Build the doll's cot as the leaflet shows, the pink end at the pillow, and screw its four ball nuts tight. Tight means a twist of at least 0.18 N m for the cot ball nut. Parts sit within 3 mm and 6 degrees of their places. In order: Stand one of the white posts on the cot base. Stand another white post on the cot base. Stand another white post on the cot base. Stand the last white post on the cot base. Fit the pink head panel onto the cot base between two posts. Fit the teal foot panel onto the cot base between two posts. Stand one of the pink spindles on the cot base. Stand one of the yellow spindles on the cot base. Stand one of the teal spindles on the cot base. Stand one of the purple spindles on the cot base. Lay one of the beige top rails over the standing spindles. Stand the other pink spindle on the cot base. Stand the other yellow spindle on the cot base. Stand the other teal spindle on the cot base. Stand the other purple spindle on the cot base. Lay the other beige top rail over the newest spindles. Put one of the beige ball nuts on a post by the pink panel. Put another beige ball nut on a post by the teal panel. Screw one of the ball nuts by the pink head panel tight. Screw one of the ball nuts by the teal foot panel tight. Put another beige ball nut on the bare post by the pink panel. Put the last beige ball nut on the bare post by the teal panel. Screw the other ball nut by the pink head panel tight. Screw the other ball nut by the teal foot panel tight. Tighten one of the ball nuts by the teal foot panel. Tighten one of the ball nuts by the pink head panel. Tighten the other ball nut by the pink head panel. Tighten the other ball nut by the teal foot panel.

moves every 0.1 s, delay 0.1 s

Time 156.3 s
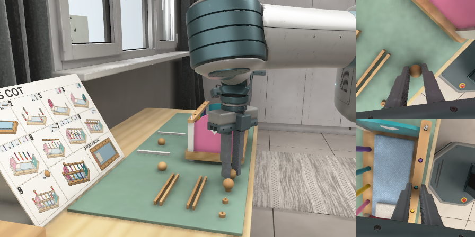C515 R554560510500600500597500475017e562473592 L535586446500600500582500557025e518498366

hold
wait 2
R501501501500500500518
hold
hold
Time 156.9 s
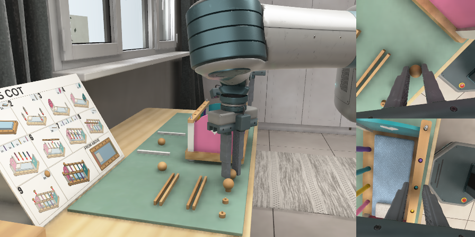C515 R554560510500600500597500475035e562473592 L535586446500600500582500557025e518498366

R501499500
R501494500
R501486500
R499471500e508480501
R497454501e514470502
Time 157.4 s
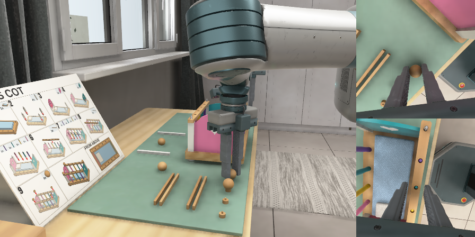C515 R554559510500600500597500475035e562472592 L535586446500600500582500557025e518498366

R486448502500494500505
R470455504500484500500 L501499500
R451472506500472500500
R435490509500464500500
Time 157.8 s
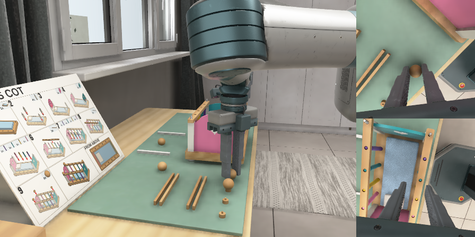C515 R550545511500600500598500481040e566464593 L535586446500600500582500557025e518498366

R425504511500460500503e482527491
R421511512500458500500e479528487
R419513512500457501503
R418514512500457502500
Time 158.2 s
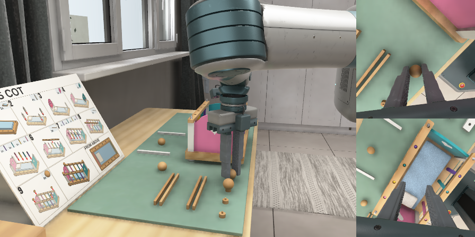C515 R527543514501600499597499522043e562471591 L535586446500600500582500557025e518498366

R419516512501456502503
R420520511501455502500
R430529510501460502500
R445542508500471502500
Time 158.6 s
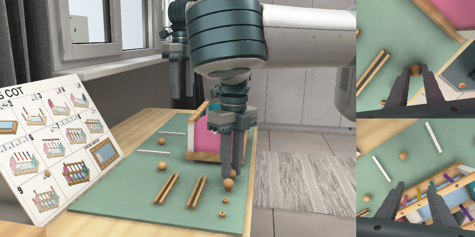C515 R501548517501600499576500565049e554480584 L535586446500600500582500557025e518498366

R464553506500483502500
R481562504e490536490
R492559502
R498549501
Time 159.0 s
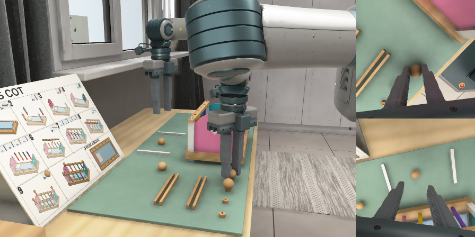C515 R487563519501600499557500582049e549491577 L535586446500600500582500557025e518498365

R500533500501499501500
R501518500
hold
hold
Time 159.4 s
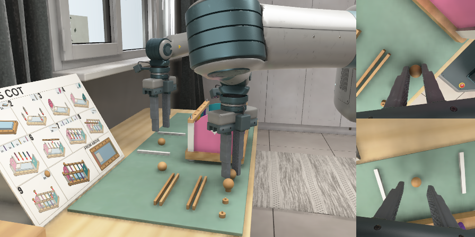C515 R486576519500600500556500583049e548497576 L535586446500600500582500557025e518498365

hold
hold
R501504501
R502510501
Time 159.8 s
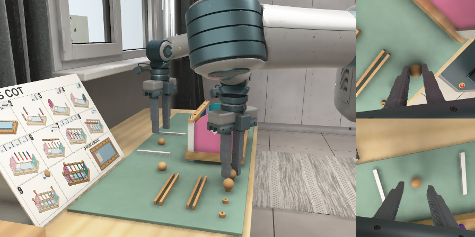C515 R486577519500600500555500583049e548498576 L535586446500600500582500557025e518498365

R502520501
R502528501
R502528501
R501523501
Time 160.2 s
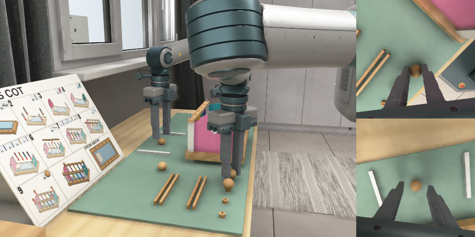C515 R486584519500600500556500583049e548501576 L535586446500600500582500557025e518498365

R501513501
hold
hold
hold
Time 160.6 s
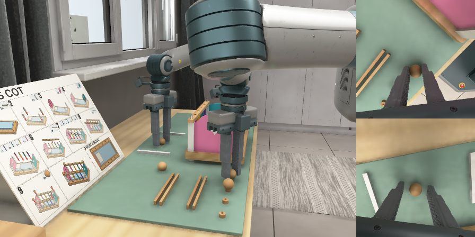C515 R486588519500600500555500583049e547504576 L535586446500600500582500557025e518498365

R501499500500500500460
R501499500500500500460
R501499500500500500460
R501499500500500500490
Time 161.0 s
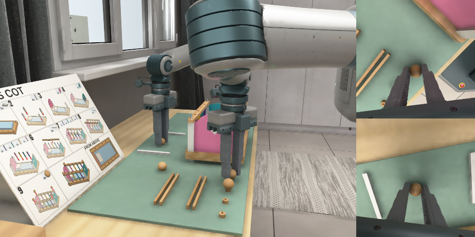C515 R486588519500600500555500583025e547504576 L535586446500600500582500557025e518498365

R501499501500500500490
R501499501500500500490
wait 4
R501491500 L501490501
R502480501 L500478501
R507461504499498501500 L497459505500499501500
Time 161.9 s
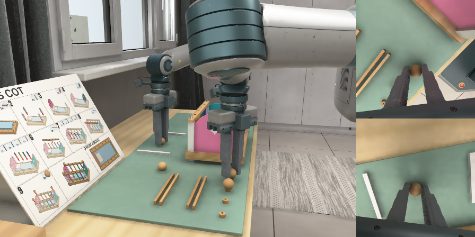C515 R486587519500600500555499583025e547504576 L535585446500600500582500557025e518498365

R514446508499494500500 L495445510500494500500e502461506
R527439517499480500500 L490443518500476500500
R540441526500465500500e525466538 L486448525499456500500
R550446533500454499500 L481456532499441500500
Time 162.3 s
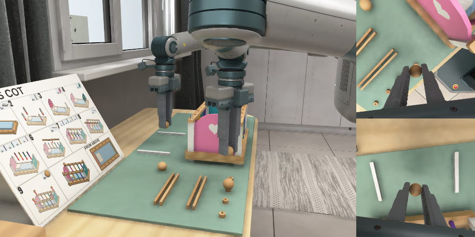C515 R491571522499600500545501589025e550496581 L532569449500600500574500568025e519487366

R557451538500449499500 L477461538500434500500
R561454540500447499500 L475464541500431500500
R561455540500447499500 L474465542500430500500e493473538
R559457538501449499500 L474465542500430500500e495471539
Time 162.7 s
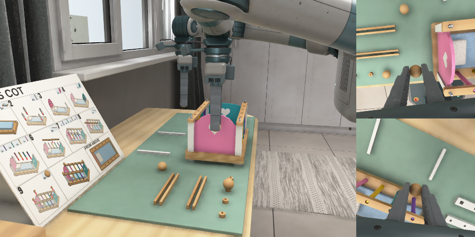C515 R508556534499600499492501600025e562487597 L525557461500600499510501599025e516478376

R555462535501453499500 L473465542501431501500e498470539
R544477528501463498500 L474467541501431501500e500470538
R532494520501473499500 L475472538501434501500
R519510511500484498500 L479485531500446501500
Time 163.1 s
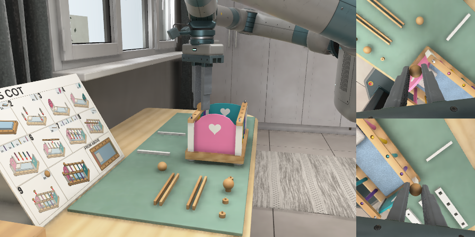C515 R524545545499600500446500584025e576482611 L516546474500600499438501579025e515468389

R510518505500492499500 L484500523500461500500
R504515501 L491514513500477500500
L496521506
L499517502501496501500
